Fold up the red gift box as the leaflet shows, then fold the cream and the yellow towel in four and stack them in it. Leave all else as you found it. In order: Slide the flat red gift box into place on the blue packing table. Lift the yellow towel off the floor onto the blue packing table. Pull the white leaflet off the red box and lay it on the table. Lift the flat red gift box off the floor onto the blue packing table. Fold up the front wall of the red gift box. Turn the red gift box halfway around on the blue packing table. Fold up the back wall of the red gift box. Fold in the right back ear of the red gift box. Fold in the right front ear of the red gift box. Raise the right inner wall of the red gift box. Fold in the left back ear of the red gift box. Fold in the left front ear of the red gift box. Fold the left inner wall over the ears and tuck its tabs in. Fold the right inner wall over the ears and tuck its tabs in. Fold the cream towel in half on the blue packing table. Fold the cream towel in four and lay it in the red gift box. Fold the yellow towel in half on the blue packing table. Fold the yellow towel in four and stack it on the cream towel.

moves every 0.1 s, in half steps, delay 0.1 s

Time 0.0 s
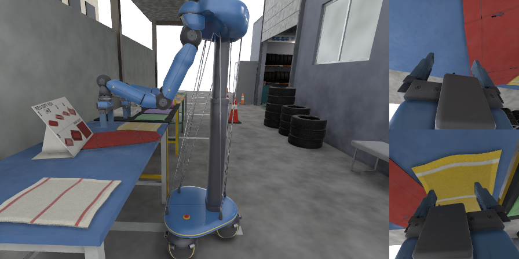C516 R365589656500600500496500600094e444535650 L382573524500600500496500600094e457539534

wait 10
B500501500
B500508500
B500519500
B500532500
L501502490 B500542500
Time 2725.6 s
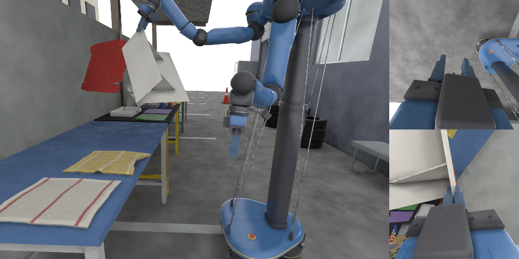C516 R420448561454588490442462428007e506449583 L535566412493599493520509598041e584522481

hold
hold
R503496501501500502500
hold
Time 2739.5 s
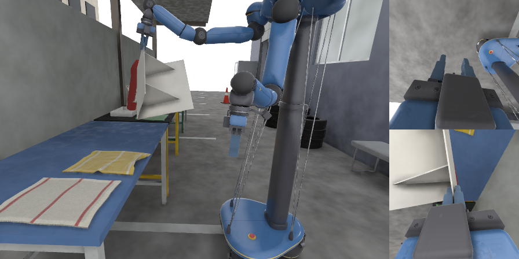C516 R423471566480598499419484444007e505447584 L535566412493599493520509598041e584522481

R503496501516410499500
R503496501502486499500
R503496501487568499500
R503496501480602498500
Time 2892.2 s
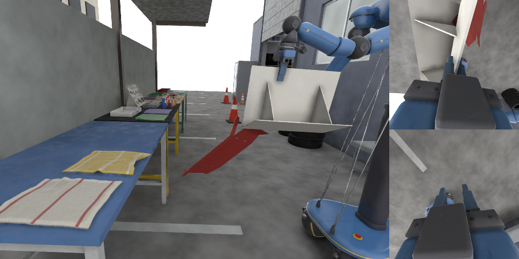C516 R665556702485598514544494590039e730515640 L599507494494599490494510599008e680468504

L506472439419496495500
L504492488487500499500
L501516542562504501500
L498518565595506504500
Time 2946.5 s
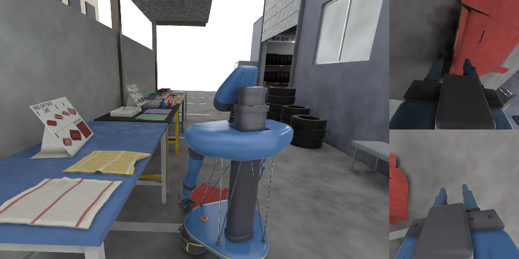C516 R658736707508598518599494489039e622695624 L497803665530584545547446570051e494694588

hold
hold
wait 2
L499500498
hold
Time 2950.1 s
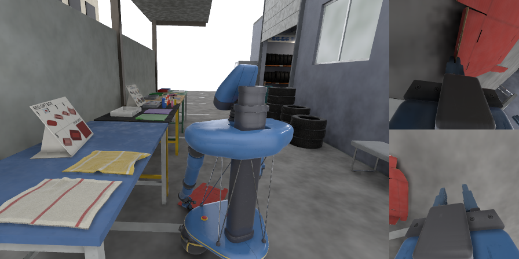C516 R658733707508598518599494489039e622691624 L497800665530584546546445570003e494690588

R500462500e500462500 L500462500e500462500
R500458500e500460500 L500456500e503464493
R500452500e501458502 L500450500e505470482
R500450500e501458502 L501448497e507470477
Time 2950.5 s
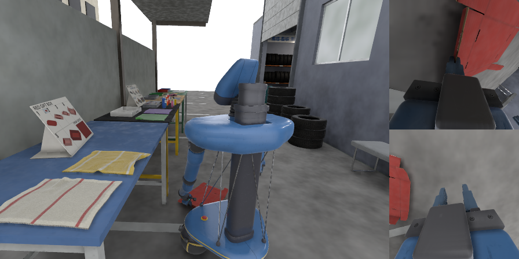C516 R658724707508598518599494489039e622683624 L497791665530584546547445570003e495683586

R500450500e501458502 L500450500e505466485
R500456500e500460500 L500456500e501462497
R500462500e500460500 L500460500e499458503
R500462500e500460500 L500460500e498458504
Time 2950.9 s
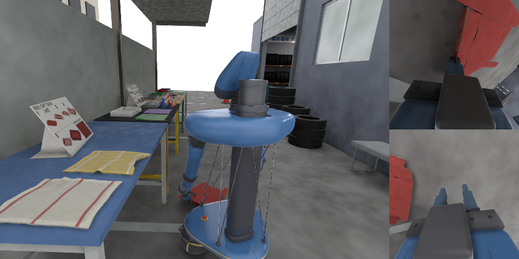C516 R658714707508598519599494489039e623673625 L497781665530584546547445570003e496674584

R500460500e500460500 L500458500e499458503
R500458500e500458500 L500458500e498458501
R500458500e500460500 L500458500e500460500
R500460500e500460500 L500460500e500460500
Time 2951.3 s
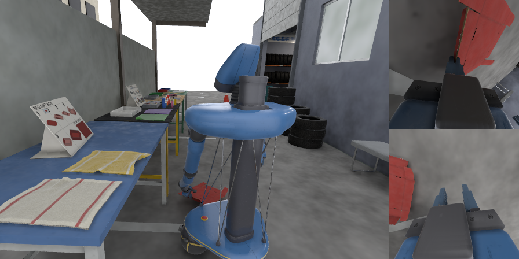C516 R658705707508598518599494489039e623664625 L497772665530584546547445570003e496665584

R500462500e500460500 L500462500e499460503
R499458498e500460500 L500458500e501462497
R499458498e500460500 L500458500e501460497
R500460500e500460500 L501460497e498460501
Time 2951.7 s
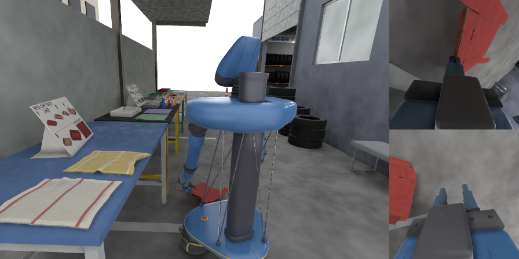C516 R658697707508598518599494489039e623658625 L497764665530584546547445570003e496658584

R500462500e500460500 L500460500e498456504
R500458500e500458500 L500456500e500460500
R500458500e500458500 L500456500e500458500
R500456500e500458500 L500456500e500458500
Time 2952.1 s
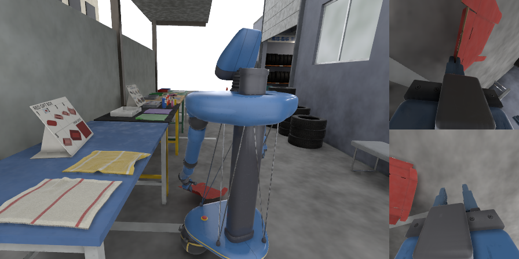C516 R658687707508598518599494489039e623646625 L497754665530584546547446570003e496647584

R500458500e500458500 L500458500e499458503
R500456500e500458500 L500458500e501460497
R502458499e500460500 L500458500e501462497
R502460499e500460500 L500460500e500460500
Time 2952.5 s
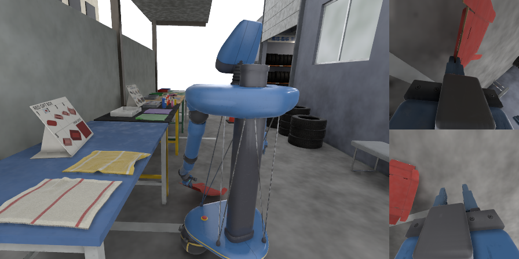C516 R658677707508598519599494489039e623637625 L497744665530584546547446570003e496638584

R500462500e500460500 L500460500e499458503
R500460500e500460500 L500458500e500458500
R500458500e500458500 L500456500e501460497
R500456500e500460500 L500456500e501460497
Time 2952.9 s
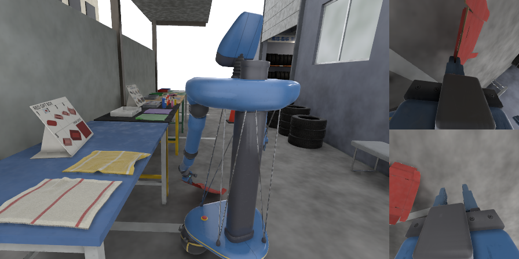C516 R658668707508598518599494489039e623628625 L497736665530584546547446570003e496629584

R500460500e500460500 L500460500e499458503
R500462500e500460500 L500462500e498458504
R499462498e500460500 L500460500e499460503
R499458498e500460500 L502458499e501460497
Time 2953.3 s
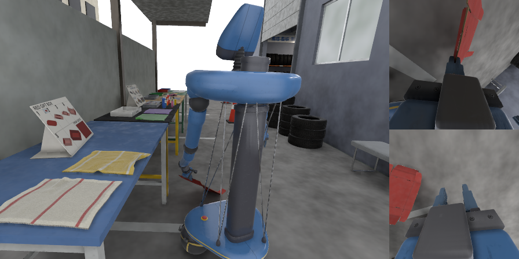C516 R658660707508598518599494489039e623619625 L497727665530584546547446570003e495620584

R500456500e500460500 L502456499e501462497
R500458500e500460500 L500458500e501460497
R500460500e500460500 L500460500e498460501
R500460500e500460500 L500460500e498458501
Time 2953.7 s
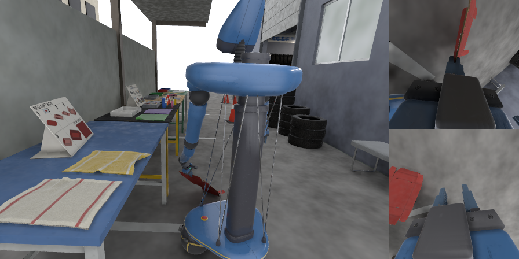C516 R658650707508598519599494489039e623610625 L497718665530584546547446570003e496611584

R500460500e500460500 L500458500e498458501
R500460500e500458500 L500458500e498458501
R500462500e500460500 L499462498e497456507
R500468500e499460498 L500468500e493450519
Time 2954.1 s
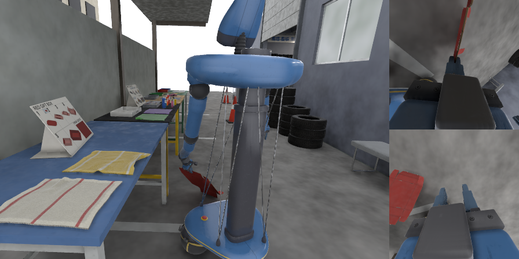C516 R658642707508598518599494489039e623601625 L497709665530584546547446570003e495601585

R500474500e499466498 L500474500e492454521
R500480500e499478498 L500480500e498472511
R500486500e500488500 L500486500e498488501
hold
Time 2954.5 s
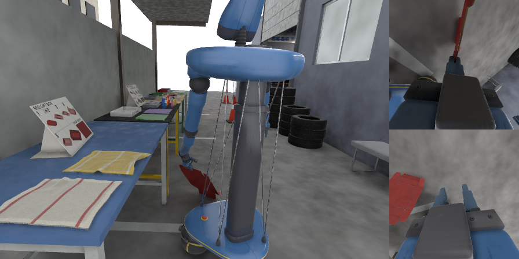C516 R658637707508598518599494489039e622595624 L497704665530584546547446570003e494594588

hold
hold
hold
R500496500
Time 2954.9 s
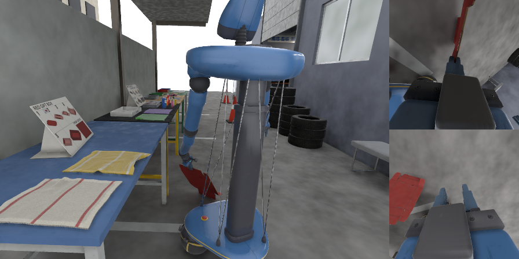C516 R658636707508598518599494489039e622595624 L497703665530584546547446570003e494594588

R499492498e500494500 L500492500e501494497
R499484498e500486500 L500484500e501486497
R502478499e500478500 L502476499e500478500
R502472499e500470500 L502470499e500472500
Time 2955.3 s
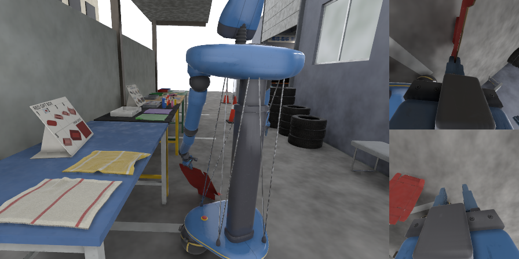C516 R658633707508598518599494489039e622592624 L497701665530584546547446570003e494591588

R500464500e500464500 L500462500e500464500
R500456500e500460500 L499456498e502464492
R500450500e501458502 L499450498e504468481
R500446500e501458502 L501448497e508472476
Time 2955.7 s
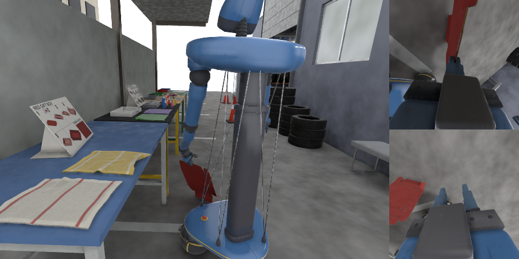C516 R658624707508598518599494489039e623584624 L497691665530584545547446570003e495584586

R500450500e501458502 L500450500e505468485
R499458498e500460500 L502456499e502462496
R500460500e500460500 L501458502e499458503
R500460500e500460500 L501458502e498458501
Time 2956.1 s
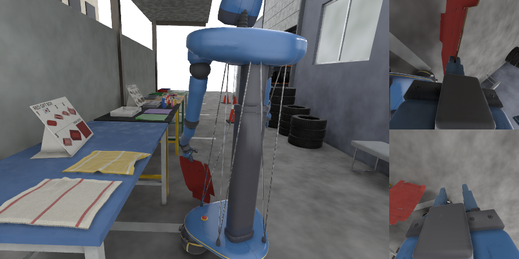C516 R658614707508598519599494489039e623574625 L497681665530584546547446570003e496575584

R500458500e500460500 L500456500e501460497
R499460498e500460500 L499458498e498458501
R500458500e500458500 L500458500e499458503
R500456500e500458500 L500456500e501460497
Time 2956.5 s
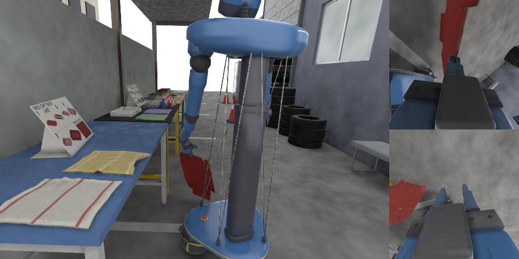C516 R658605707508598519599494489039e623565625 L497672665530584546547445570003e496566584

R500458500e500458500 L500458500e500458500
R502458499e500460500 L500456500e499460498
R502458499e500460500 L500456500e500460500
R500460500e500460500 L501460497e499458503
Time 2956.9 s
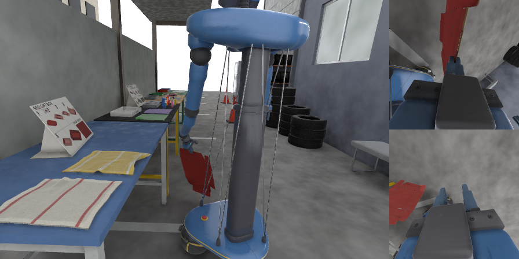C516 R658595707508598519599494489039e623556625 L497663665530584545547446570003e496557584

R499458498e500460500 L500458500e498458501
R499456498e500460500 L500456500e501460497
R500458500e500458500 L500458500e500458500
R500458500e500460500 L500458500e500460500
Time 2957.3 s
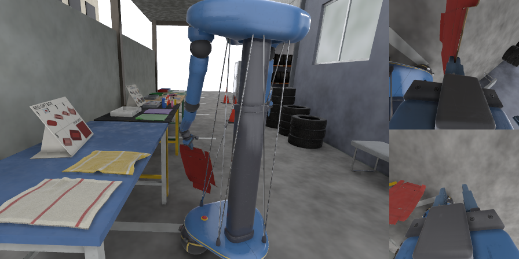C516 R658587707508598518599494489039e623549625 L497655665530584546547446570003e496550584

R500460500e500460500 L500458500e498460501
R500460500e500460500 L502460499e498458501
R500460500e500460500 L500458500e499458503
R500458500e500458500 L500456500e501460497
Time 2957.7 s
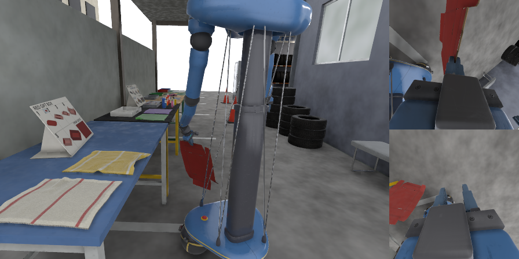C516 R658577707508598518599494489039e623538625 L497644665530584546547446570003e495538584

R500456500e500460500 L500456500e501462494
R502458499e500460500 L501460497e500460500
R501458497e500460500 L500458500e498458501
R499460498e500460500 L498458501e498458501
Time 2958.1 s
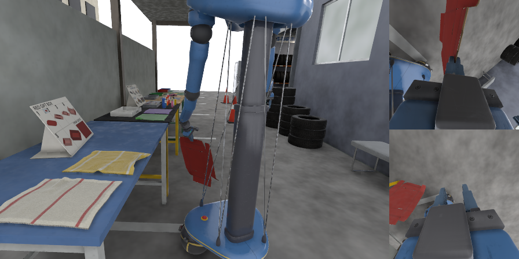C516 R658568707508598518599494489039e623529625 L497635665530584546547446570003e496529584

R500460500e500460500 L500458500e500460500
R500460500e500460500 L502460499e499458503
R500464500e499460498 L502464499e496452512
R500472500e499462498 L500470500e493446526
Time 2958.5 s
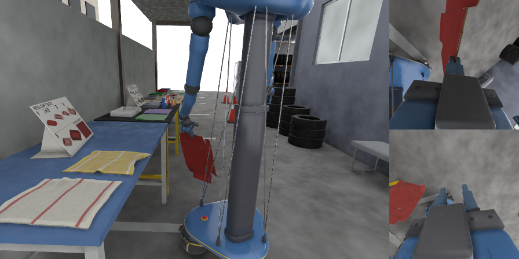C516 R658559707508598519599494489039e623520625 L497627665530584546547445570003e495520585

R500480500e499474498 L500478500e495462518
R500488500e500488500 L500488500e499484506
L500496500
hold
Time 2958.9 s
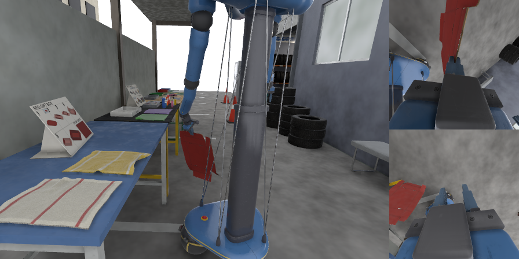C516 R658557707508598518599494489039e622516624 L497624665530584546547446570003e494514588

hold
L498496501
R499498498 L500490504502500496500
R495498496500498500500 L501480509503500493500
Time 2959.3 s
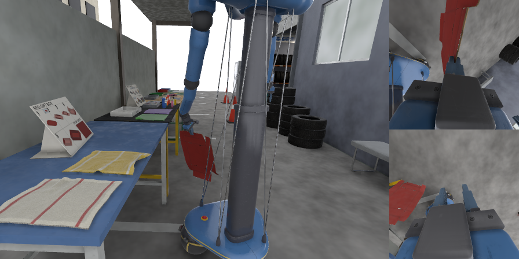C516 R658557707508598519599494489039e622516624 L497623666531583546546445569003e494515587

R490500495498496501500 L501470516505500492500
R490500495498494501500 L499462522506498491500
R487502494497494499500 L501450528509498487500
R485504491497494499500 L501442532510498486500
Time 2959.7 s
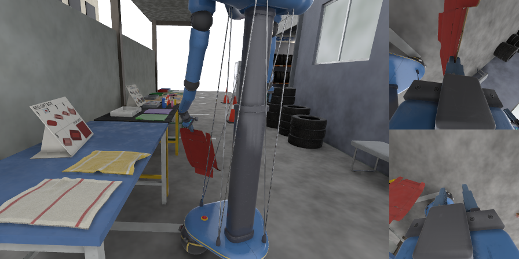C516 R656557706507598517600494493039e621516623 L497615670536579549542439567002e495517584

R483504492496494500500 L501438535510498486500
R483502492497494502500 L503438534509500485500
R483502492498492501500 L503438531511500484500
R483502492497492499500 L502436529512500485500
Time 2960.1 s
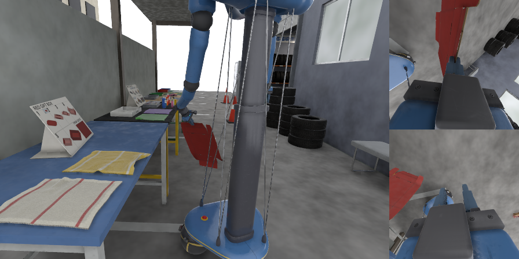C516 R652558704506599516600494498039e620517622 L497602678545571555534430563002e494517582

R483502492497494499500 L502434525510502486500
R485502491498494501500 L501434521510502486500
R485504491497492502500 L503434517510504489500
R485502491496492500500 L504432514510504489500
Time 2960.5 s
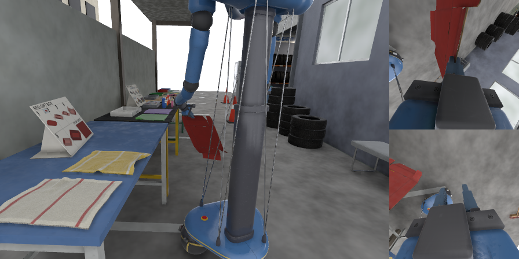C516 R648559702505599514600495504039e619518621 L498587682552562558528423557002e494518580

R483502492497494499500 L503430512511504488500
R483502492498494501500 L504430510511506488500
R483504492497492502500 L503430505510506489500
R483504492496492500500 L504430502510506489500
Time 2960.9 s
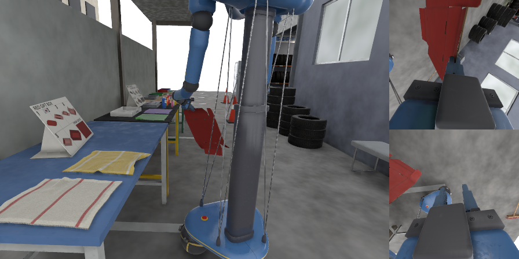C516 R644560701504599512599495510039e617518620 L499572685559554560523417551002e494519578

R485504491497494499500 L504432500510508489500
R485502491498494501500 L505432497508508490500
R483502492498492501500 L506430494509508492500
R484502494497492499500 L507432489510508494500
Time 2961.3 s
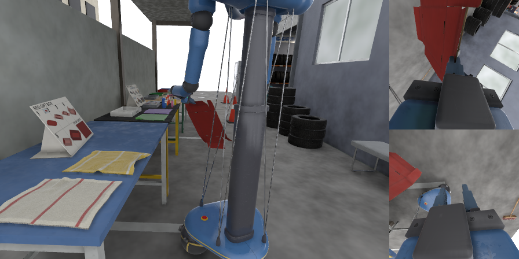C516 R641561699503599510599496515039e616519618 L500557684566546559520413544002e493519577

R483504492496494500500 L508432486510510494500
R483504492497494502500 L508434483507510493500
R485502491498492501500 L508434479508510495500
R485502491497492499500 L507436477510512496500
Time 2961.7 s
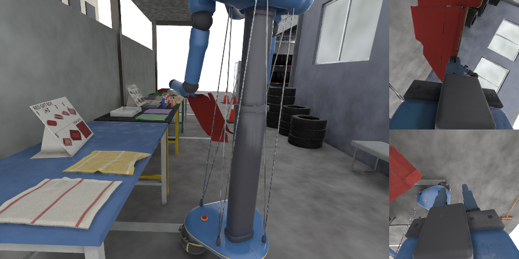C516 R637561697502600508598497520039e615520617 L501542680572539557520409537002e493520574

R483504492496494500500 L507438474508512495500
R483504492497494502500 L509438473510512496500
R483502492498492501500 L511440469508512497500
R483502492497492499500 L509442466506512498500
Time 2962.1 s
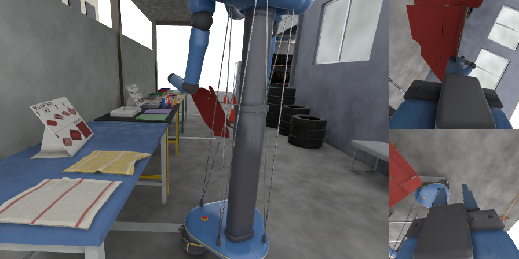C516 R633562695501600505597498526039e614520616 L503529674578535552521407530002e493520573

R485502491497494499500 L509444461507512500500
R485504491498494501500 L511448458508514502500
R485504491497492502500 L512450455508514502500
R483502492496492500500 L512450455507514503500
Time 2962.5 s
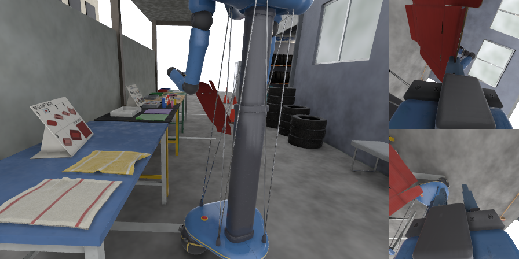C516 R630563694500600503595499531039e613521615 L505517665582533546525406523002e494521571

R484502494497494499500 L512452455507514503500
R484504494498494501500 L512454455507514503500
R486504492498494501500 L509460459506512501500
R489502493498494501500 L507466467506510501500
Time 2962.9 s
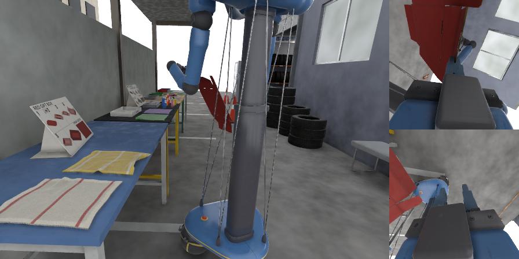C516 R626564692500600501593499536039e612521614 L508507655586534539530406516002e494521569

R492500495498496501500 L506474475504508500500
R493500497 L504482483503504501500
L502490492
L501496497
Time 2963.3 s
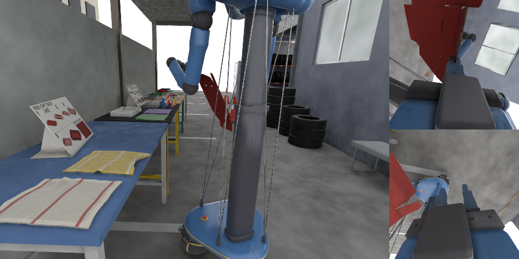C516 R625564691500600501593500537039e611521614 L508503651587534536532406513002e493521569

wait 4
R500500500
hold
R498500501
hold
hold
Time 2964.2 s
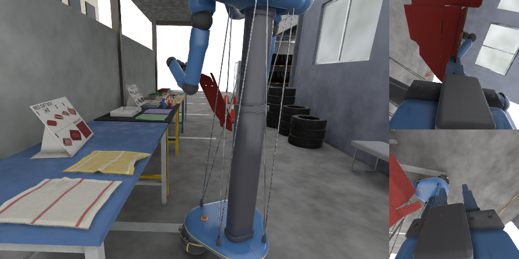C516 R625564692500600501593500537039e611521614 L508503651587534536532406513002e493521569

L499496498502502496500
L496492500503500493500
L493488504502498492500
L493484504504500491500
